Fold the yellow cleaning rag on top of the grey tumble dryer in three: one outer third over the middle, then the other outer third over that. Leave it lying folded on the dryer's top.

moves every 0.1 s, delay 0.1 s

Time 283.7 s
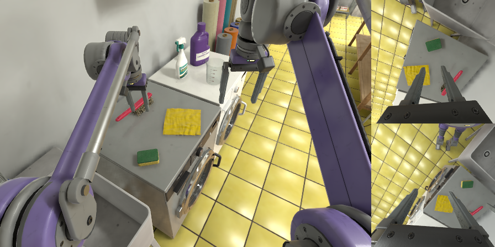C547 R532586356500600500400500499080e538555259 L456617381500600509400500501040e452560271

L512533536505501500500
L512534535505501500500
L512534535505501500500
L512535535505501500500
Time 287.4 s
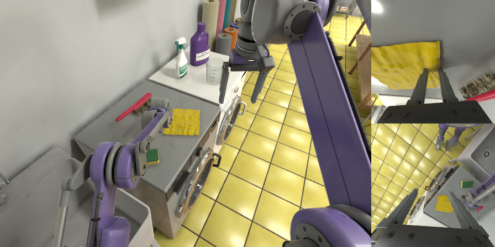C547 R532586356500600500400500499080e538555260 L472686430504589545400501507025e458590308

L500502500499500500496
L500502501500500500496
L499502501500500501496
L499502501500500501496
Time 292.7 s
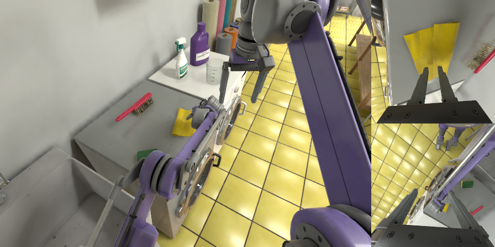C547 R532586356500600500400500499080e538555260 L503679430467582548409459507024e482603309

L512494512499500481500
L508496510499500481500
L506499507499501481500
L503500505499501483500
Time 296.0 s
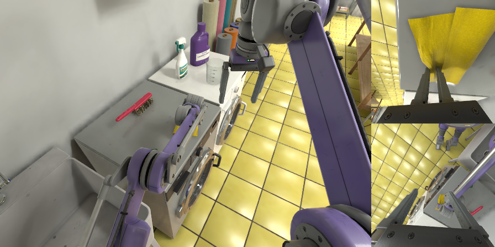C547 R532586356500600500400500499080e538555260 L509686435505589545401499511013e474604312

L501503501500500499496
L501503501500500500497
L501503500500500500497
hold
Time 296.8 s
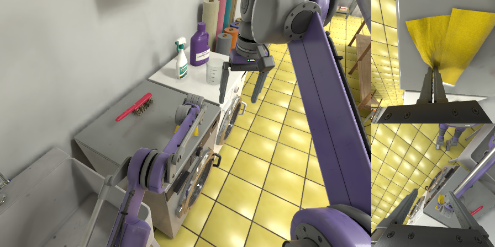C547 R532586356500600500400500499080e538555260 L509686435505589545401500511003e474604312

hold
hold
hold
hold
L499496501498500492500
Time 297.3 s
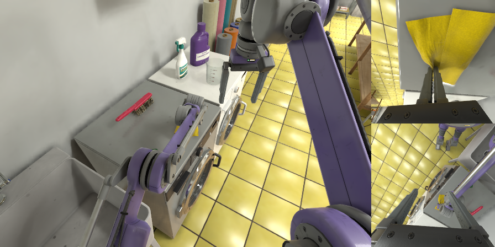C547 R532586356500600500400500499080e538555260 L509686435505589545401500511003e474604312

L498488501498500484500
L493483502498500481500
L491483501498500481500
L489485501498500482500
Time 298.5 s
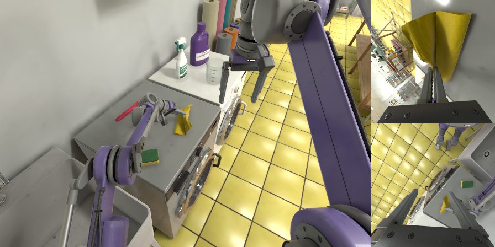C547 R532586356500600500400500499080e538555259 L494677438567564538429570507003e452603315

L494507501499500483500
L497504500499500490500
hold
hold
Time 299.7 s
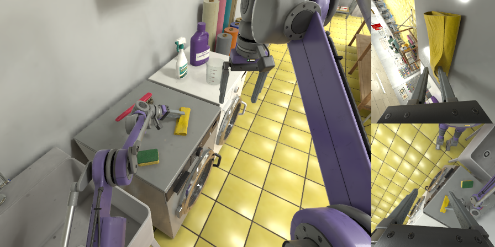C547 R532586356500600500400500499080e538555259 L492679438578550537445583506024e447612319

L499500500500500502500
L495500500500500507500
L491500501501500512500
L488500501502500514500
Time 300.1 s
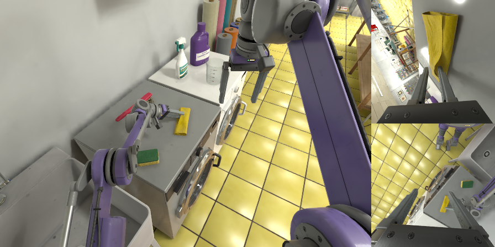C547 R532586356500600500400500499080e538555259 L491679438575555537439579506024e448610318

L485501501502500515500
L482500502501500517500
L480497503501500518500
L481493502502500518500
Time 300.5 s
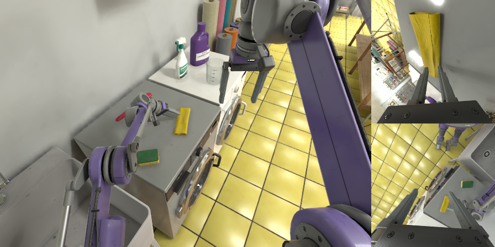C547 R532586356500600500400500499080e538555259 L484679439559570539422562508024e449605316

L484489501502500518500
L487482501502500518500
L491477501502500518500
L496474501502500518500
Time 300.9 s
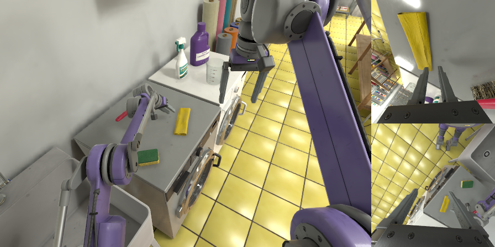C547 R532586356500600500400500499080e538555260 L477674439541581541409541510024e451599313

L500477500501500515500
L500488500
L500498501501500502500
hold
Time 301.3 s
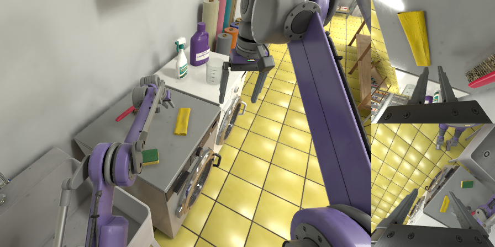C547 R532586356500600500400500499080e538555260 L476665440524587542403521511024e455594311

L500500500
L502493497500500501540
L504478492500500504540
L508466485500500507540
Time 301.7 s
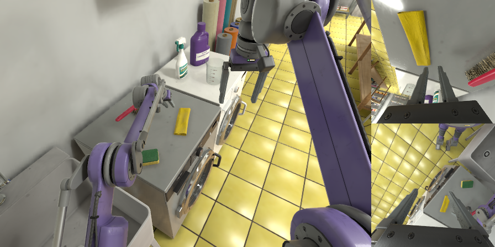C547 R532586356500600500400500499080e538555259 L477663439522587543403520511032e455593310

L515464476501500507540
L518468471501500506526
L517476472500500504500
L513484479500500502500
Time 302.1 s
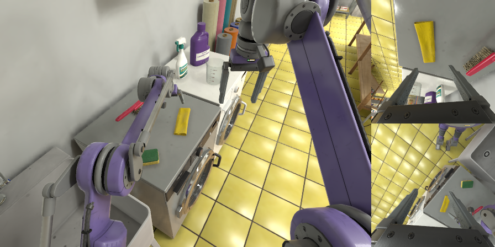C547 R532586356500600500400500499080e538555260 L483648428514589544401510511080e459581300

L507493490
hold
hold
hold
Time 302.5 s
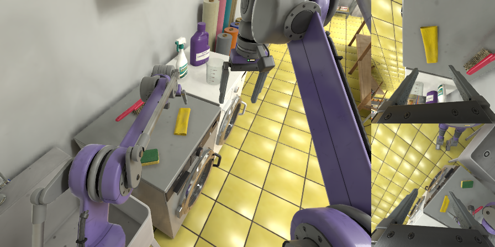C547 R532586356500600500400500499080e538555259 L486645424513589544401509511080e460576295

hold
hold
hold
hold
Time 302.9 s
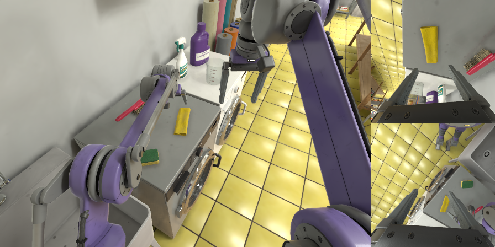C547 R532586356500600500400500499080e538555260 L486645424513589544401509511080e460576295

hold
hold
hold
hold
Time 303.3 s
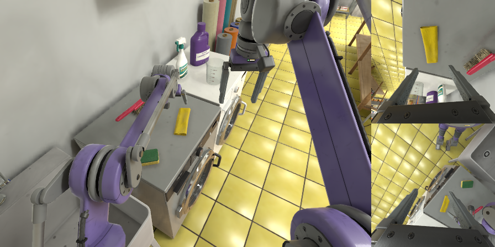C547 R532586356500600500400500499080e538555259 L486645424513589544401509511080e460576295

done
